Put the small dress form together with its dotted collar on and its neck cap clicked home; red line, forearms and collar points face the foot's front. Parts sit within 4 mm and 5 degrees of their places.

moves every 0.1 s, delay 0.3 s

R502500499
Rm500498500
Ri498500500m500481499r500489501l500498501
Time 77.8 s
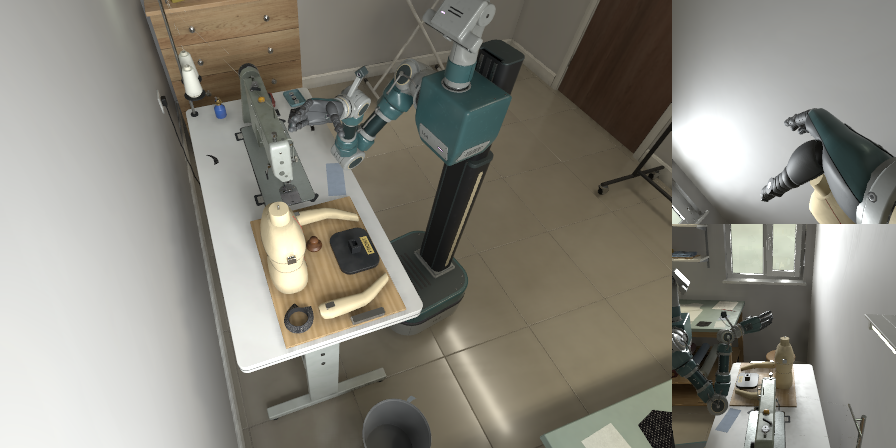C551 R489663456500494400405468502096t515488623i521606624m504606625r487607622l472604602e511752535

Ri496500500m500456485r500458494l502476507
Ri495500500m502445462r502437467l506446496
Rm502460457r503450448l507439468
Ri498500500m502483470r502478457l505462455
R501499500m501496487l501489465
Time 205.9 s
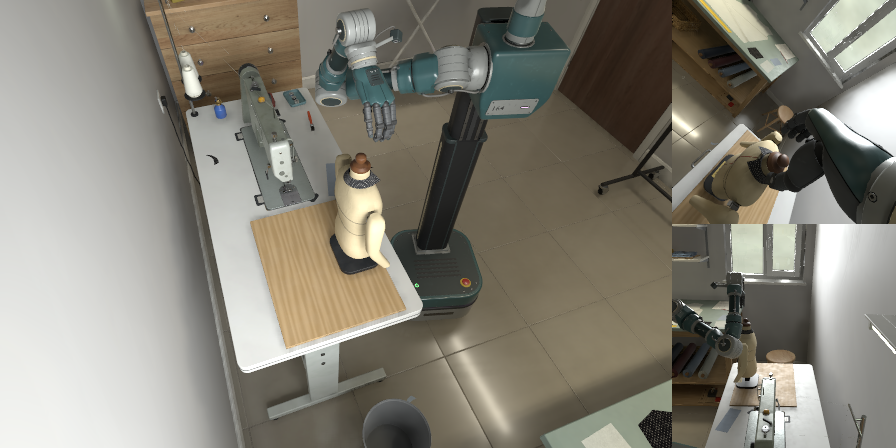C551 R525660456497599490548493412067t515506624i521588626m504588625r487588622l473586610e497679525

R501500500
hold
hold
hold
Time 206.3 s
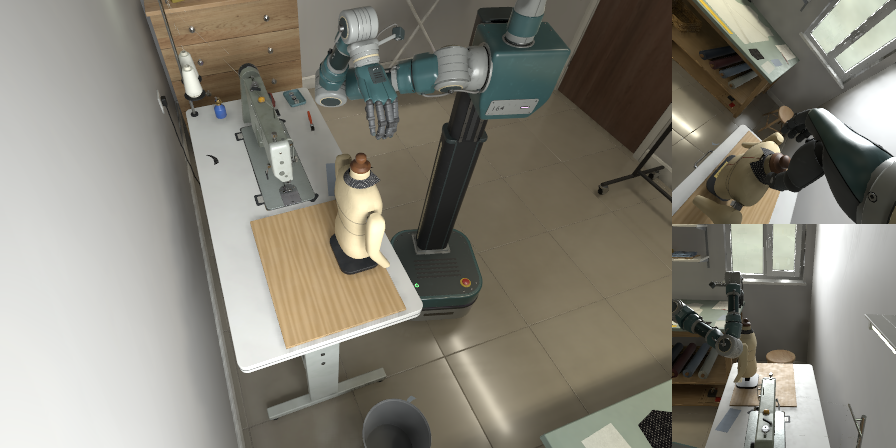C551 R526660456497600491548493413067t515506624i521588626m504588625r487588622l473586610e497679525

hold
hold
hold
hold
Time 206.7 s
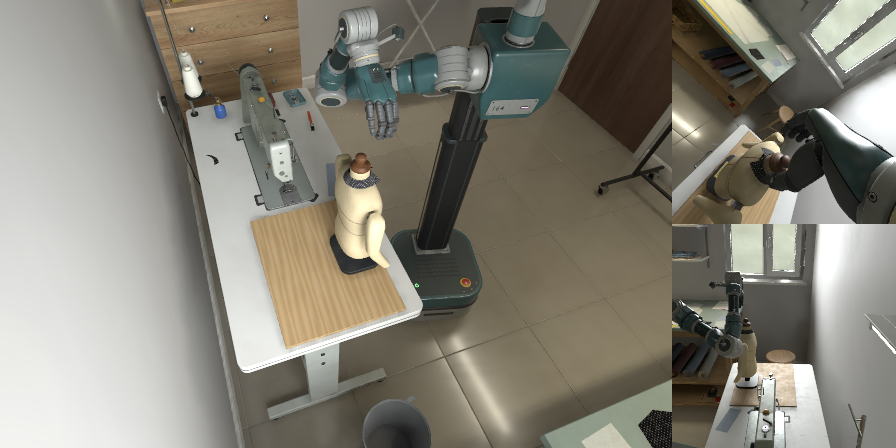C551 R526660456497600491548493413067t515506624i521588626m504588625r487588622l473586610e497679525

hold
hold
hold
hold
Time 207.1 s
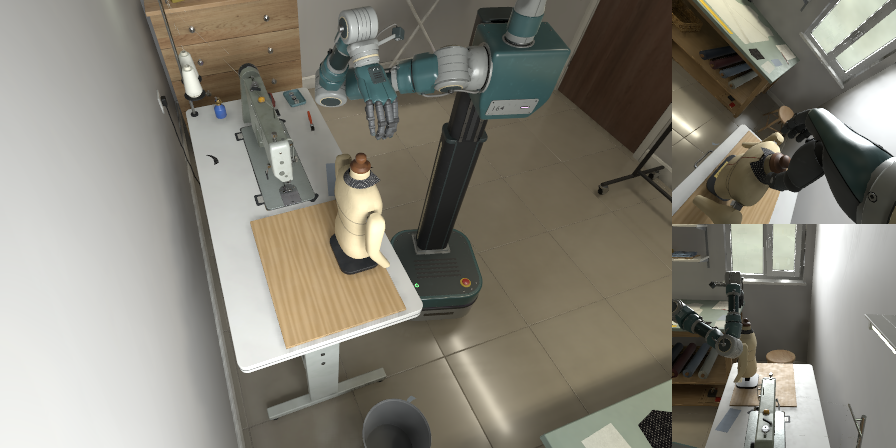C551 R526660456497600491548493413067t515506624i521588626m504588625r487588622l473586610e497679525

done
